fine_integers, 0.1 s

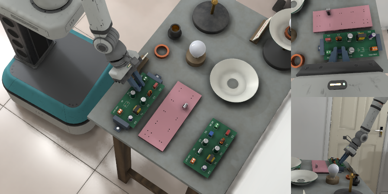R 525 -152 849, 57 -4 -82, -8 -100 0, 14. Camera 883 -785 2357, -19 37 -91, 87 50 2
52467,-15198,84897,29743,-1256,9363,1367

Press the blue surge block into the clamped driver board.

52476,-15298,85076,29770,-1262,9321,0
